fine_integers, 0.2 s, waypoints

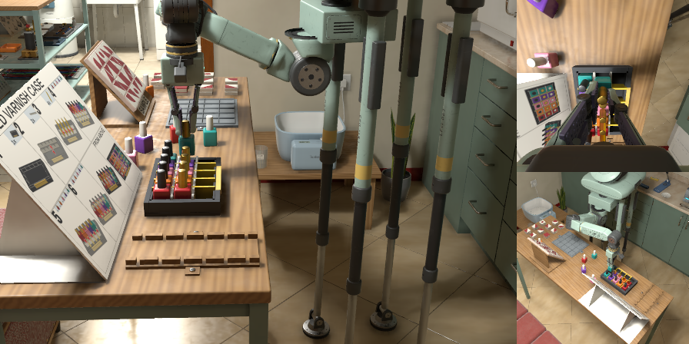R 598 333 122, -1 0 -100, -98 19 1, 15. Base. Camera 737 1594 562, -21 -89 -40, -97 23 1
59822,33338,12187,19990,-24105,-76,1484,0,0,0

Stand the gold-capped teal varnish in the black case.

59821,33339,10487,19999,-24102,-78,779,-1,3,0
